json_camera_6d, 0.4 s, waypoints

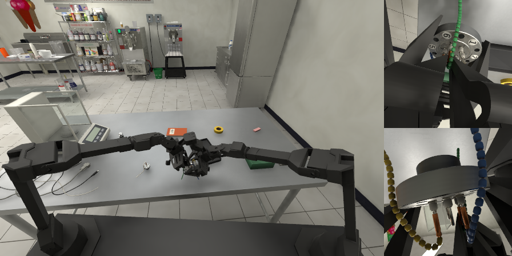R -26 183 714, -81 45 38, -5 58 -81, 64. L -14 162 686, 54 60 59, -21 -58 79, 3. Camera 663, 0 -81 -58
{"right": {"position": [-0.026, 0.183, 0.714], "rotation": [0.588, 0.675, 0.445, -0.054, 0.582, -0.811], "gripper": 0.064}, "left": {"position": [-0.014, 0.162, 0.686], "rotation": [-0.816, 0.546, 0.190, -0.207, -0.583, 0.786], "gripper": 0.003}}

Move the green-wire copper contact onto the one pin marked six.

{"right": {"position": [-0.027, 0.182, 0.713], "rotation": [0.582, 0.683, 0.442, -0.057, 0.576, -0.815], "gripper": 0.058}, "left": {"position": [-0.016, 0.161, 0.685], "rotation": [-0.816, 0.545, 0.192, -0.206, -0.585, 0.785], "gripper": 0.000}}
